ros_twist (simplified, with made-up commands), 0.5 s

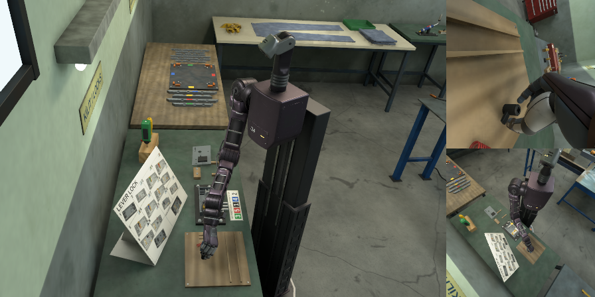R 419 109 28, 46 -9 -88, 19 98 0, 18, tips 12 18 105, 13 61 106, 6 37 62, -8 34 55, -18 32 50. Base. Camera 1017 941 1270, -50 -64 -58, -82 57 7

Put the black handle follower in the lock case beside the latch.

twist: {linear: {x: 0.001, y: 0.000, z: -0.002}, angular: {x: 0.00, y: 0.00, z: 0.00}}
gripper: {position: 0.009}
thumb: {thumb_x: 0.002, thumb_y: 0.013, thumb_z: 0.000}
index: {index_x: 0.000, index_y: -0.011, index_z: 0.000}
middle: {middle_x: 0.000, middle_y: 0.000, middle_z: 0.000}
ring: {ring_x: 0.000, ring_y: 0.000, ring_z: 0.000}
little: {little_x: 0.000, little_y: 0.000, little_z: 0.000}
cmd_vel: {linear: {x: 0.000, y: 0.000}, angular: {z: 0.000}}
